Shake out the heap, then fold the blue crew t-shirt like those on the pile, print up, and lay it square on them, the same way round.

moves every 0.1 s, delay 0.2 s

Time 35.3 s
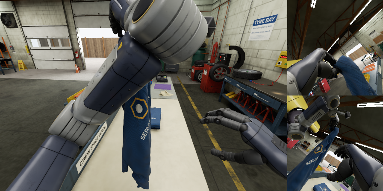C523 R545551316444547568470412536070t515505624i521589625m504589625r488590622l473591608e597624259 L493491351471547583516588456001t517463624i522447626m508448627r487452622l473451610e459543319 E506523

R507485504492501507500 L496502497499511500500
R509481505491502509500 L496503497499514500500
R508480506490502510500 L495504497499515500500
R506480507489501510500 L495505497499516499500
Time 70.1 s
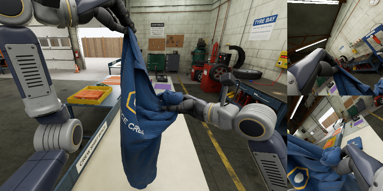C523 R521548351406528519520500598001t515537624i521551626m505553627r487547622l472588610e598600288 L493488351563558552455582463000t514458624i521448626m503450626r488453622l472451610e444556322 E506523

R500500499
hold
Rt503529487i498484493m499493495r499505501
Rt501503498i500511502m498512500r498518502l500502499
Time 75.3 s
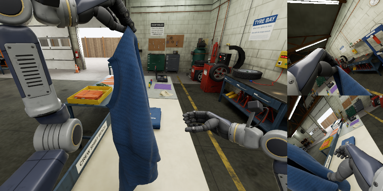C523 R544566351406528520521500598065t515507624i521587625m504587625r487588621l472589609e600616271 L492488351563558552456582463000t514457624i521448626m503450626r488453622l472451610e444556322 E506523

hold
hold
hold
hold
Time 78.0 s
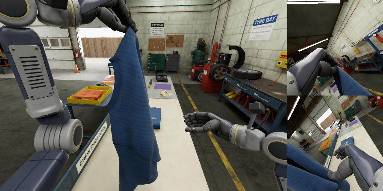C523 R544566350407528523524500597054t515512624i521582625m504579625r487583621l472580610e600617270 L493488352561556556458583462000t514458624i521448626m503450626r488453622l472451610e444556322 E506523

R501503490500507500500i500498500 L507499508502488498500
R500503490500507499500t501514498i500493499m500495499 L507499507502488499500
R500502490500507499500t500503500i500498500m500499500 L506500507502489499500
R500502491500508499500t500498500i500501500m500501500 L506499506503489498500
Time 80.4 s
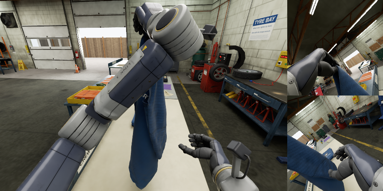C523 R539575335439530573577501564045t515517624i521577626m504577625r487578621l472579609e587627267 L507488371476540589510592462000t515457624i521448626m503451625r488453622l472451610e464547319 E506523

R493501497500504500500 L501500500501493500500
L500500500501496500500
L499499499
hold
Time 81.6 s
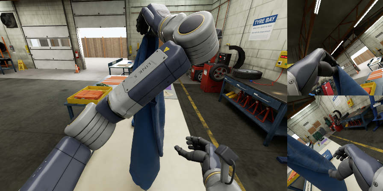C523 R536576334445530577581501558045t515517624i521577626m504577625r487578621l472579609e583626273 L507488372465537586514593465000t515457624i521447626m503451625r488453622l472451610e469544317 E506523

hold
hold
hold
hold
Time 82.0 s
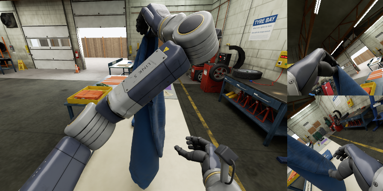C523 R536576334445530577581501558045t515517624i521577626m504577625r487578621l472579609e583626273 L507488372465538586514593465000t515457624i521447626m503451625r488453622l472451610e469544317 E506523

hold
hold
hold
hold
hold
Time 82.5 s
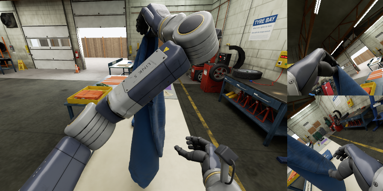C523 R536576334445530577581501558045t515517624i521577626m504577625r487578621l472579609e583626273 L507488372465538586514593465000t515457624i521447626m503451625r488453622l472451610e469544317 E506523

hold
hold
hold
hold
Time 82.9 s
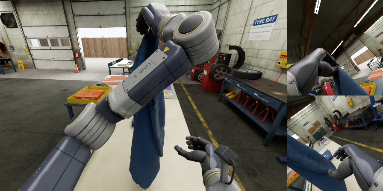C523 R536576334445530577581501558045t515517624i521577626m504577625r487578621l472579609e583626273 L507488372465537586514593465000t515457624i521447626m503451625r488453622l472451610e469544317 E506523

hold
hold
hold
hold
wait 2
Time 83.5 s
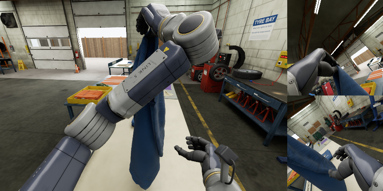C523 R536576334445530577581501558045t515517624i521577626m504577625r487578621l472579609e583626273 L507488372465537586514593465000t515457624i521447626m503451625r488453622l472451610e469544317 E506523

hold
hold
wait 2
R494500500501502500500
R488500501501503500500
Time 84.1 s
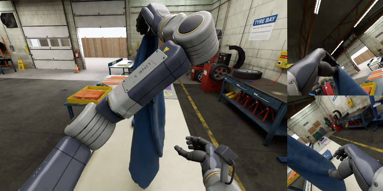C523 R536576334445530577581501558045t515517624i521577626m504577625r487578621l472579609e583626273 L507488372465537586514593465000t515457624i521447626m503451625r488453622l472451610e469544317 E506523

R482499503501505500500e491490520
R479499504501506500500e487488525
R479499505501506500500e483489524
R480499505501506500500e481490521
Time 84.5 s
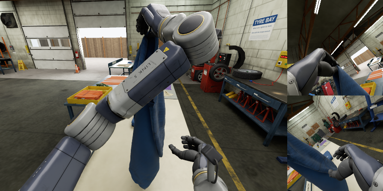C523 R531576336449529581585500553045t515517624i521577626m504577625r487578621l472579609e581624278 L507488372465537586514593465000t515457624i521447626m503451625r488453622l472451610e469544317 E506523

R481498506501506500500e481491517
R482499507501506500500e478496511
R484499507502507501500e476501506
R486500508502507501500e476503502
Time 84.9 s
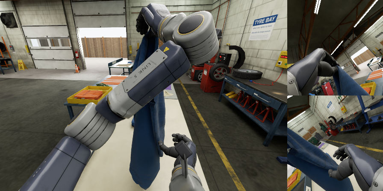C523 R523575339457528586589500545045t515517624i521577626m504577625r487578621l472579609e573619287 L507488372465537586514593465000t515457624i521447626m503451625r488453622l472451610e469544317 E506523

R487500510501506500500e477503500
R489499510501506500500e479503499
R491499511501506500500e481503499
R492500512501505500500e483504498
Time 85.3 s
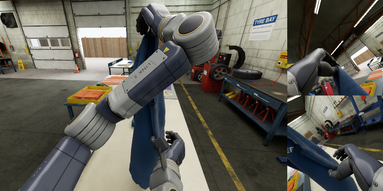C523 R518576344466526590593500536045t515517624i521577626m504577625r487578621l472579609e562620289 L507488372465538586514593465000t515457624i521447626m503451625r488453622l472451610e469544317 E506523

R494501513501503500500e487504496
R495501513e494502498
R496501514
R497502515
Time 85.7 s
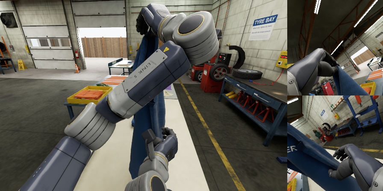C523 R515576350471525592595499530045t515517624i521577626m504577625r487578621l472579609e554621288 L507488372465538586514593465000t515457624i521447626m503451625r488453622l472451610e470544317 E506523

R498502515
R498503515
R499502513
R500501510
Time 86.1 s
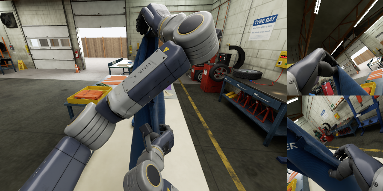C523 R513577357471525592595499530045t515517624i521577626m504577625r487578621l472579609e554621289 L507488372465538586514593465000t515457624i521447626m503451625r488453622l472451610e469544317 E506523

R500500505
R500500500
hold
hold
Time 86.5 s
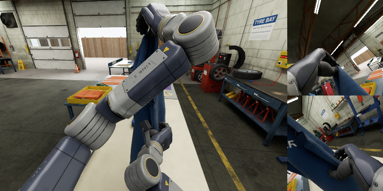C523 R513578361471525592595499530045t515517624i521577626m504577625r487578621l472579609e554620289 L507488372465538586514593465000t515457624i521447626m503451625r488453622l472451610e469544317 E506523

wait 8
Rt500505500i500494499m500495500r500495500l500493500
hold
Ri500495500m500495500r500495500l500494500
Rt500503500i500497500m500495500r500495500l500494500
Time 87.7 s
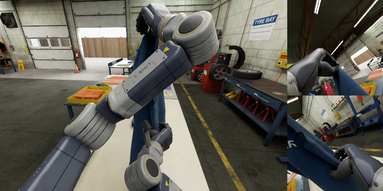C523 R513578361471525592595499530044t515517624i521576625m504576625r487577621l472578609e554620289 L507488372465538586514593465000t515457624i521447626m503451625r488453622l472451610e469544317 E506523

Rt500503500i500497500m500495500r500495500l500495500
Ri500496500m500495500r500495500l500495500
Rt500503500i500496500m500495500r500495500l500495500
Rt500503500i500496500m500495500r500495500l501495500
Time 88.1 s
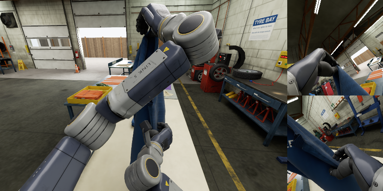C523 R513578361471525592595499530032t515522624i521570625m504569625r487570621l472569609e554620289 L507488372465538586514593465000t515457624i521447626m503451625r488453622l472451610e469544317 E506523

Rt500504500i500496500m500495500r500495500l501495500
Rt500504500i500496500m500495500r500495500l500495500
Rt500504500i500496500m500495500r500495500l500496500
Rt500504500i500496500m500495500r500495500l500496500
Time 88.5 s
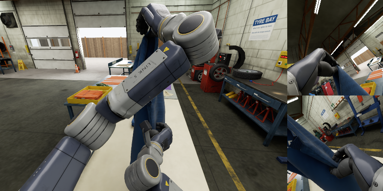C523 R513578361471525592595499530023t515526624i521565625m504563625r487564621l473563609e554620289 L507488372465538586514593465000t515457624i521447626m503451625r488453622l472451610e469544317 E506523

Rt500504500i500496500m500495500r500495500l500496500
Rt500504500i500496500m500495500r500495500l500496500
Rt500504500i500496500m500495500r500495500l500496500
Rt500504500i500496500m500495500r500495500l500495500
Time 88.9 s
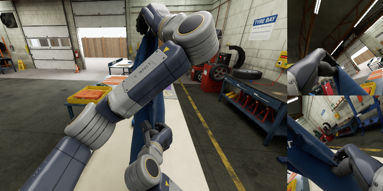C523 R513578361471525592595499530013t515530624i521560625m504557625r487557622l472558609e554620289 L507488372465538586514593465000t515457624i521447626m503451625r488453622l472451610e469544317 E506523

Rt499504500i500496500m500495500r500495500l500495500
Rt499504500i500495500m500495500r500495500l500495500
Rt500505500i500495500m500496500r500496500
Rt500505500i500495500
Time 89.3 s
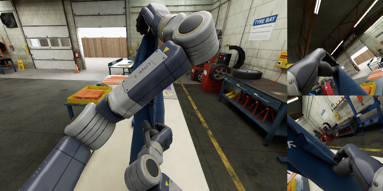C523 R513578361471525592595499530003t515535624i521555625m504551626r487551622l472552609e554620289 L507488372465538586514593465000t515457624i521447626m503451625r488453622l472451610e469544317 E506523

Rt500506500i500494499
Rt500507500
Rt500506499i500497499m501497499
Rt502518494i499491497m501494497
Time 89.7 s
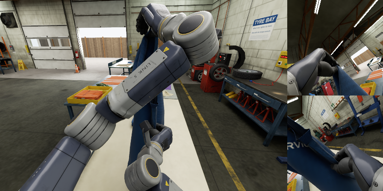C523 R513578361471525592595499530000t515537625i521552626m503549626r487547622l472549609e554620289 L507488372465538586514593465000t515457624i521447626m503451625r488453622l472451610e469544317 E506523

Rt504532485i497483492m501490494
Rt505541477i497477489m501487492
Ri496478489
Rm502489494
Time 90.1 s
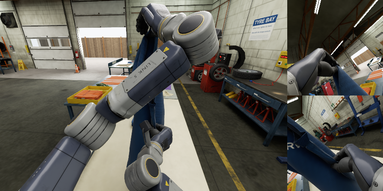C523 R513578361471525592595499530000t515540625i523550626m503547626r487547622l472549609e554620289 L507488372465538586514593465000t515457624i521447626m503451625r488453622l472451610e469544317 E506523

hold
hold
Rm500488493
Rt505537479
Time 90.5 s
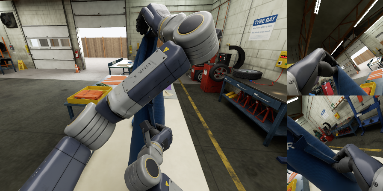C523 R513578361471525592595499530000t515541625i522550626m505548626r487547622l472549609e554620289 L507488372465538586514593465000t515457624i521447626m503451625r488453622l472451610e469544317 E506523

hold
hold
hold
hold
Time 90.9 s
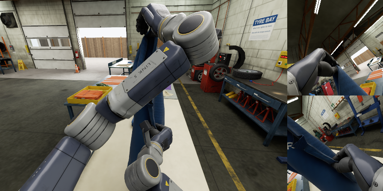C523 R513578361471525592595499530000t515542624i522551626m504548626r487547622l472549609e554620289 L507488372465538586514593465000t515457624i521447626m503451625r488453622l472451610e469544317 E506523

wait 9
R503498498500498498500 L497499498499502500500
R507497497501496495500 L493500498499504500500
R511495495501494492500 L490501498498506499500
R514493495501493490500 L488501498497507499500
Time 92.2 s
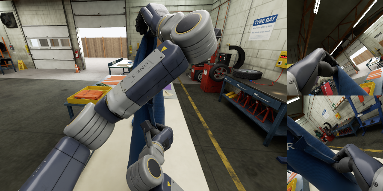C523 R514577361470526592595497532000t515542624i522551626m504548626r487547622l472549609e555621289 L507488372467538586513592464000t515457624i521447626m503451625r488453622l472451610e469544317 E506523

R515491495502492489500 L486501497497508499500
R515490495502492489500e522502494 L486502497497508499500
R516489496501492489500 L486501497497508499500
R517487496501492489500 L486501497497507500500e482505503
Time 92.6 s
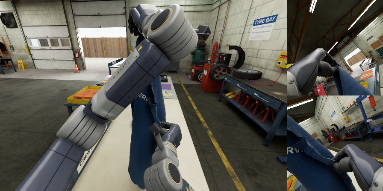C523 R521574359463529588588480543000t515542624i522551626m504548626r487547622l472549609e565623285 L501490371478543588510590458000t515457624i521448626m503451625r488453622l472451610e461548320 E506523

R517486496501493489500 L486501497497507500500
R516485496502493489500 L485501496497508499500
R517484496502493489500 L485501495497507499500
R519482496501495488500 L485501495497506500500
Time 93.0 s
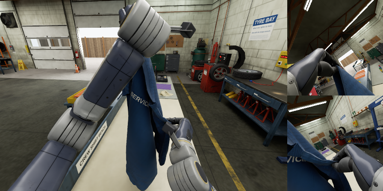C523 R527569358459534585579467551000t515542624i522551626m504548626r487547622l472549609e571623284 L496490371487546588506589454000t515457624i521448626m503451626r488453622l472451610e455550321 E506523

R520479496501496487500 L485501496497505500500
R521477497502496487500e525483505 L484500496497505500500
R521474497502495487500e527479506 L484500495497505500500
R521473497501495488500e526477506 L484500495497505500500
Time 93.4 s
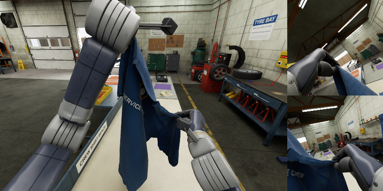C523 R536561356460540582568452556000t514542624i522551626m504548626r487547622l472549609e580619284 L490491370496551586502586449000t515457624i521448626m503451626r488453622l472451610e450552321 E506523

R520471496501496488500 L484501495497505500500
R519470497501496487500 L484501495497505500500
R516470498501496487500 L486501496497505500500
R513470498502496488500 L487501496497505500500
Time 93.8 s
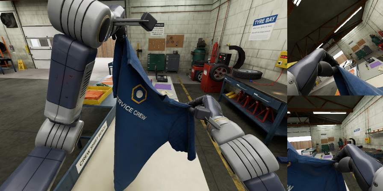C523 R546548356463547580551438560000t514542624i522551626m504549626r487547622l472549609e594606288 L482492368503555583497583445000t515457624i521448626m503450626r488453622l472451610e444554322 E506523

R511470498501497487500e520468504 L488502495497505500500
R509470497500498487500 L488503495498505500500
R508469497500498487500 L489503495498504500500
R508468498500498487500 L489504495498504500500
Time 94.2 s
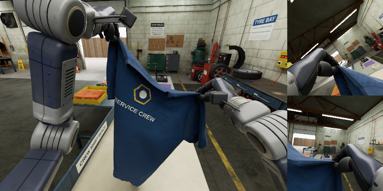C523 R552535355469553579535429562000t514543624i522550626m504549626r487547622l472549609e602592290 L478494366510558581492581442000t515457624i521448626m503450626r488453622l472451610e441556321 E506523

R507467498499499487500 L489504495498504500500
R506467498499499487500 L490505496498504501500
R505466498500499486500e507462500 L491505496498504501500
R505465498500499486500 L491506495498504500500
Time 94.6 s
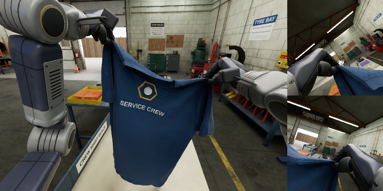C523 R555523355477559577521425563000t514543624i522551626m504549626r487547622l472549609e605580292 L474496365514561578489580440000t515457624i521448626m503450626r488453622l472451610e439557321 E506523

R504464497500499487500 L492506495498504500500
R502465498500498487500 L493506495498504500500
R500470498500498489500 L494505496498503500500
R500478498500499492500 L495504497498502500500
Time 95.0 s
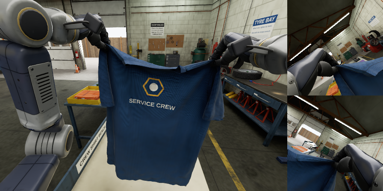C523 R558509355488563577504423564000t514543624i522551626m504549626r487547622l472549609e607563292 L471499364518563576485578439000t515457624i521448626m503450626r488453622l472451610e437560321 E506523

R500488498
L500500498500501501500
R500499499
hold
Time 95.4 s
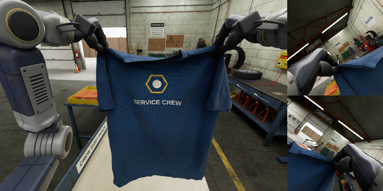C523 R558501354494565576495424564000t514543624i522551626m504549626r487547622l472549609e606553292 L469501363520565574483576438000t515457624i521448626m503450626r488453622l472451610e436561321 E506523

hold
hold
hold
R500499498
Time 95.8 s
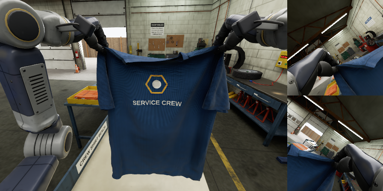C523 R558501355494564576496423564000t514543624i522551626m504549626r487547622l472549609e606553292 L469501363520565574482576438000t515457624i521448626m503450626r488453622l472451610e436561321 E506523

hold
hold
hold
hold
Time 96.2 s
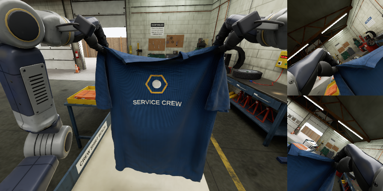C523 R558501355494564576496423564000t514543624i522551626m504549626r487547622l472549609e606553292 L469501363520565574482576438000t515457624i521448626m503450626r488453622l472451610e436561321 E506523

R500499498500500499500
hold
hold
hold
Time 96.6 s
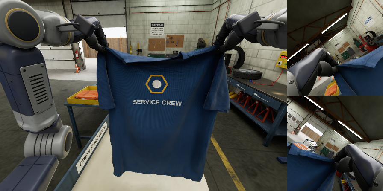C523 R558501354494564576495424564000t514543624i522551626m504549626r487547622l472549609e606553291 L469501363520565574482576438000t515457624i521448626m503450626r488453622l472451610e436561321 E506523

hold
hold
hold
hold
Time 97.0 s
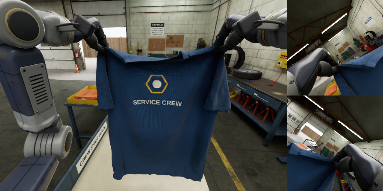C523 R558501354494565576495424564000t514543624i522551626m504549626r487547622l472549609e606553291 L469501363520565574482576438000t515457624i521448626m503450626r488453622l472451610e436561321 E506523

hold
hold
hold
hold
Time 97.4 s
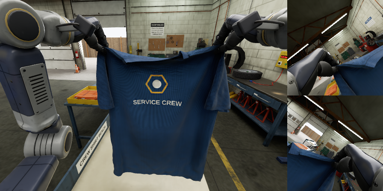C523 R558501354494565576495424564000t514543624i522551626m504549626r487547622l472549609e606553291 L469501363520565574482576438000t515457624i521448626m503450626r488453622l472451610e436561321 E506523

hold
hold
hold
hold
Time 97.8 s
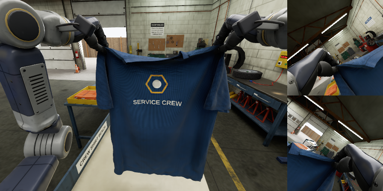C523 R558501354494565576495424564000t514543624i522551626m504549626r487547622l472549609e606553291 L469501363520565574482576438000t515457624i521448626m503450626r488453622l472451610e436561321 E506523

hold
hold
hold
hold
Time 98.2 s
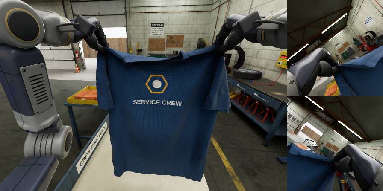C523 R558501354494565576495424564000t514543624i522551626m504549626r487547622l472549609e606553291 L469501363520565574482576438000t515457624i521448626m503450626r488453622l472451610e436561321 E506523

hold
hold
hold
hold
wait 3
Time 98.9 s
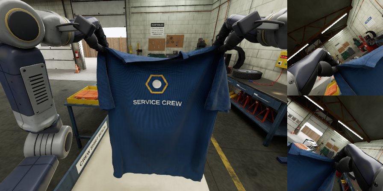C523 R558501354494565576495424564000t514543624i522551626m504549626r487547622l472549609e606553291 L469501363520565574482576438000t515457624i521448626m503450626r488453622l472451610e436561321 E506523

hold
hold
hold
hold
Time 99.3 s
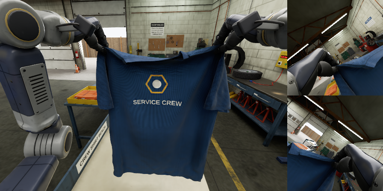C523 R558501354494565576495424564000t514543624i522551626m504549626r487547622l472549609e606553291 L469501363520565574482576438000t515457624i521448626m503450626r488453622l472451610e436561321 E506523

hold
hold
hold
R504478533505500500500e491493506 L503478533505500499500
R510458565509500499500e479483513 L507458566509500499500
